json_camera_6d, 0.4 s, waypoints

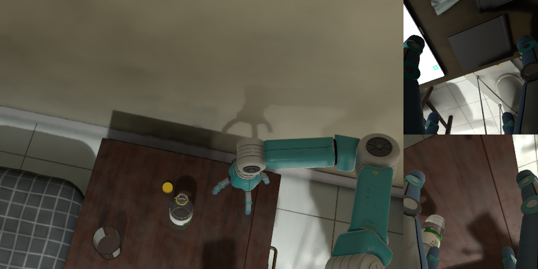R 107 140 1582, -5 42 91, 22 89 -40, 126, tips 0 -73 123, 72 0 123, 0 72 123, -72 0 123. L -24 637 1205, -5 42 91, -22 -89 40, 126, tips 0 73 123, 73 0 123, 0 -73 123, -73 0 123. Camera 2088, 5 -42 -91
{"right": {"position": [0.107, 0.140, 1.582], "rotation": [0.975, -0.178, 0.137, 0.219, 0.890, -0.400], "gripper": 0.126, "thumb": [0.000, -0.073, 0.123], "index": [0.072, 0.000, 0.123], "middle": [0.000, 0.072, 0.123], "ring": [-0.072, 0.000, 0.123]}, "left": {"position": [-0.024, 0.637, 1.205], "rotation": [-0.974, 0.179, -0.139, -0.221, -0.889, 0.400], "gripper": 0.126, "thumb": [0.000, 0.073, 0.123], "index": [0.073, 0.000, 0.123], "middle": [0.000, -0.073, 0.123], "ring": [-0.073, 0.000, 0.123]}}

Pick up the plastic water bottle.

{"right": {"position": [0.100, 0.139, 1.582], "rotation": [0.959, 0.225, 0.171, -0.104, 0.843, -0.527], "gripper": 0.126, "thumb": [0.000, -0.073, 0.123], "index": [0.072, 0.000, 0.123], "middle": [0.000, 0.072, 0.123], "ring": [-0.072, 0.000, 0.123]}, "left": {"position": [-0.024, 0.638, 1.206], "rotation": [-0.974, 0.180, -0.137, -0.220, -0.889, 0.400], "gripper": 0.126, "thumb": [0.000, 0.073, 0.123], "index": [0.073, 0.000, 0.123], "middle": [0.000, -0.073, 0.123], "ring": [-0.073, 0.000, 0.123]}}
